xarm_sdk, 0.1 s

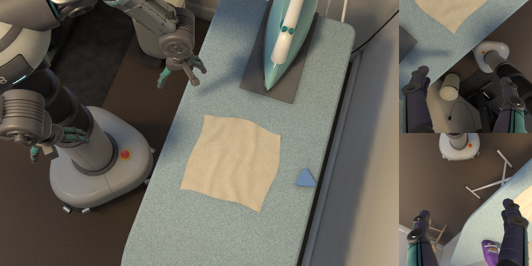R 273 42 1101, 0 0 -100, 0 100 0, 83, tips 0 -50 96, 8 49 97, -8 49 97. L 215 317 1052, 0 0 -100, -3 -100 0, 83, tips 0 49 96, 8 -48 97, -8 -48 97. Camera 583 182 1843, -29 14 -95, 44 90 0
right.set_servo_cartesian([272.7, 41.6, 1101.0, 180.0, 0.1, 180.0])
right.set_gripper_position(850)
right.move_thumb(0.0, -49.8, 96.1)
right.move_index(7.6, 49.0, 96.9)
right.move_middle(-7.6, 49.0, 96.9)
left.set_servo_cartesian([215.3, 317.3, 1051.7, -180.0, 0.0, -1.6])
left.set_gripper_position(850)
left.move_thumb(0.0, 48.9, 96.2)
left.move_index(7.6, -48.2, 96.9)
left.move_middle(-7.6, -48.2, 96.9)

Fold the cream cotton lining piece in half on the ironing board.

right.set_servo_cartesian([273.0, 41.7, 1100.9, 180.0, 0.1, 180.0])
left.set_servo_cartesian([242.4, 311.0, 1031.4, -180.0, 0.0, -8.6])
left.set_gripper_position(697)
left.move_thumb(0.0, 38.9, 93.2)
left.move_index(7.6, -38.2, 93.9)
left.move_middle(-7.6, -38.2, 93.9)
